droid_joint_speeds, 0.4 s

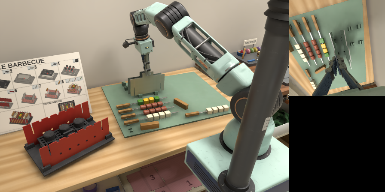R joints -20 60 -35 55 21 71 88, 683 8 996, -1 -17 -98, 100 -7 1, 3. Torso joints 420. Base. Camera -366 534 1575, 76 -37 -53, -43 -90 1

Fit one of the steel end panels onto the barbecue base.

[-0.36, -0.33, 0.03, 0.38, -0.13, -0.10, -0.32, 1.00, -0.001, 0.000, 0.000, 0.000]
